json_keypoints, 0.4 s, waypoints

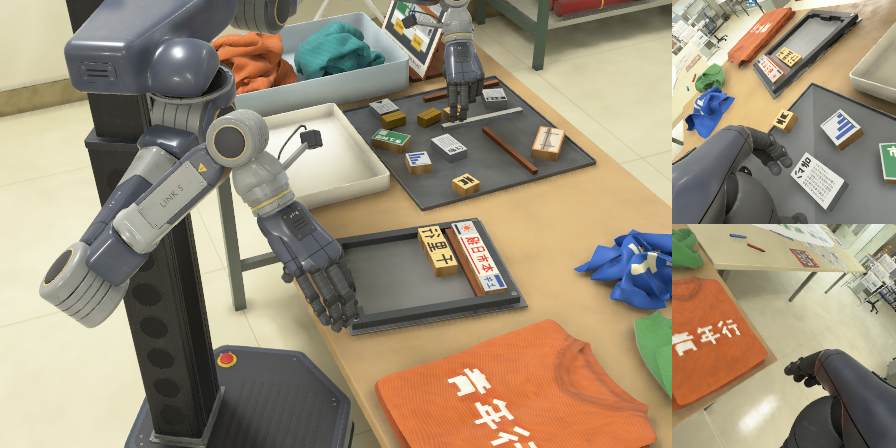R 302 -439 267, 0 0 -100, 82 -57 0, 96, tips 15 -12 123, 21 106 124, 4 106 125, -13 107 122, -28 104 102. L 448 375 98, 0 -1 -100, -24 97 -1, 48, tips 15 -15 124, 24 -78 125, 6 -79 125, -10 -40 66, -21 -39 59. Base. Camera 497 -1331 1063, -15 79 -60, 99 16 -4
{"right": {"points": [302.2, -439.4, 386.6, 254.6, -405.9, 266.7, 349.8, -472.3, 266.5], "thumb": [15.0, -12.1, 123.1], "index": [21.1, 105.7, 124.2], "middle": [4.0, 106.3, 125.3], "ring": [-12.5, 106.7, 121.6], "little": [-28.1, 104.4, 102.2]}, "left": {"points": [447.8, 375.2, 217.8, 439.3, 407.6, 97.6, 455.9, 341.4, 98.0], "thumb": [14.9, -15.2, 124.4], "index": [24.1, -78.3, 125.3], "middle": [6.1, -78.6, 125.4], "ring": [-9.5, -39.9, 66.1], "little": [-21.2, -38.8, 59.3]}, "base": [0.0, 0.0, 0.000]}

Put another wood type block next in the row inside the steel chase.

{"right": {"points": [302.3, -439.5, 386.4, 254.7, -405.9, 266.5, 349.8, -472.2, 266.3], "ring": [-12.6, 106.7, 121.6]}, "left": {"points": [446.3, 479.8, 211.5, 427.2, 507.7, 91.4, 465.9, 451.3, 91.7], "thumb": [14.6, -14.9, 124.5], "index": [24.1, -78.5, 125.3], "middle": [6.0, -78.0, 125.4], "ring": [-9.6, -39.9, 66.2], "little": [-21.0, -39.0, 58.6]}}
